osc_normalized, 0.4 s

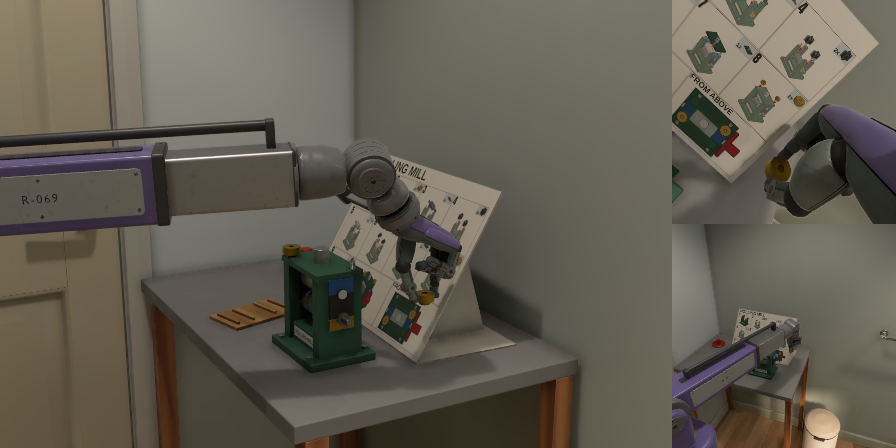R 766 -122 122, 0 -1 -100, 98 18 0, 5, tips 16 28 122, 15 65 123, 7 32 71, -8 28 65, -17 31 57. Base. Camera 169 -1271 555, 36 90 -25, 93 -37 -1

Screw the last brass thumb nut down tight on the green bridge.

[-0.343, 0.303, 0.387, -0.001, 0.000, 0.459, 1.00, 0.000, 0.000, 0.000, 0.000, 0.000, 0.000, 0.000, 0.005, -0.009, 0.001, 0.007, -0.008, 0.000, 0.000, 0.000, 0.000, 0.000, 0.000]
